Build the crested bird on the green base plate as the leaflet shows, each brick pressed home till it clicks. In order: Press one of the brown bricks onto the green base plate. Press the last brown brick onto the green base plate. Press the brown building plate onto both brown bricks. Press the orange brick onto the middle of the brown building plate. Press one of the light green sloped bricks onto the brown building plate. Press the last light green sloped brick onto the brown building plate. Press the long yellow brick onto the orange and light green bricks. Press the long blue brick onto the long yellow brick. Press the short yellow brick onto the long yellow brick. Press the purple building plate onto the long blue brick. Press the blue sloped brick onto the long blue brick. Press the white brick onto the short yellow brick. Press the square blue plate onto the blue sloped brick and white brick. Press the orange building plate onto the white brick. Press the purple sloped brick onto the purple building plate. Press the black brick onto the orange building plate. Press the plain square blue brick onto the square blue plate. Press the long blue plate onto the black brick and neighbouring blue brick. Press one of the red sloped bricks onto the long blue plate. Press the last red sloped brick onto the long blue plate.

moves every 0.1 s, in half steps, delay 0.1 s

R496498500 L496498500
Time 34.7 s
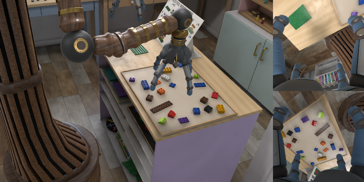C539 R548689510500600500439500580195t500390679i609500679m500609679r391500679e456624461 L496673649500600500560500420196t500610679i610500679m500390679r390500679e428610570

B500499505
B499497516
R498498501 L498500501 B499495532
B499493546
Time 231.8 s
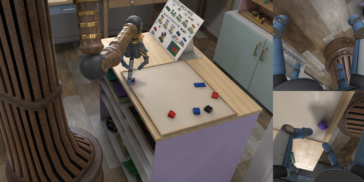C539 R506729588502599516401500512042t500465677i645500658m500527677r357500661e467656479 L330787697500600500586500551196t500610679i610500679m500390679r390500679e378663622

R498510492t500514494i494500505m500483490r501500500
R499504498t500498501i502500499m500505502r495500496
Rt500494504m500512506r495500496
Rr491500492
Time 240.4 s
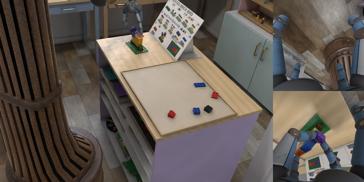C539 R505723699507599485588501547024t500478678i615500677m499522678r385500677e460640614 L330787697500600500586500551196t500610679i610500679m500390679r390500679e378663622

R500502496t500499500m500499500
R500498496m500501500
R500498496t500499500m500501500
R500498496t500499499m500501499
R500496496t500498500i502500499m500503500r498500499
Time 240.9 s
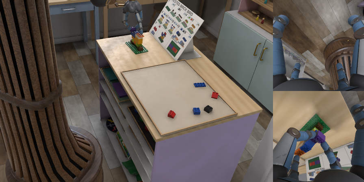C539 R505723699507599485588501547029t500475678i615500677m499524679r385500677e460640614 L330787698500600500586500551196t500610679i610500679m500390679r390500679e378663622

Rt500493500i514500493m500508500r487500493
Ri521500489r483500491
Ri520500488r479500487
Ri515500489m501502500
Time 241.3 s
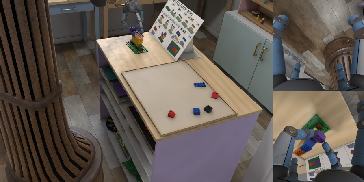C539 R505723699507599485588501547042t500469678i632500669m499531679r371500670e460640614 L330787698500600500586500551196t500610679i610500679m500390679r390500679e378663621

R501496497i506500495r489500492
R501488497t500500501r493500495
R501478497r495500496
R500464496i505500496r496500497
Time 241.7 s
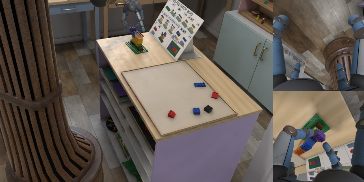C539 R505721699507599485588501547044t500468679i638500665m500532679r357500660e460640614 L330787698500600500586500551196t500610679i610500679m500390679r390500679e378663622

R500452496i505500496
R501448497i505500496
R501448497i505500495
R501460497
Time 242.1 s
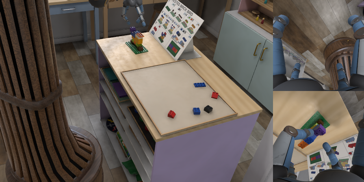C539 R505711699507599485588501547044t500468679i642500661m500532679r354500658e458641613 L330787698500600500586500551196t500610679i610500679m500390679r390500679e378663622

R501476497i504500496
R501488497i503500497
Ri503500497
hold
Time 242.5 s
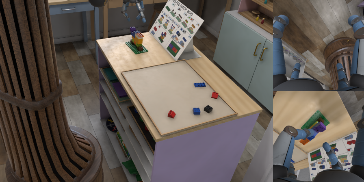C539 R505706699507599485588501547044t500468679i641500662m500532679r354500658e458640614 L330787698500600500586500551196t500610679i610500679m500390679r390500679e378663622

Ri503500497
Ri505500496
Rt500489504m500511504
Rt500467506m500536507
Rt500445505i504500496m500561504
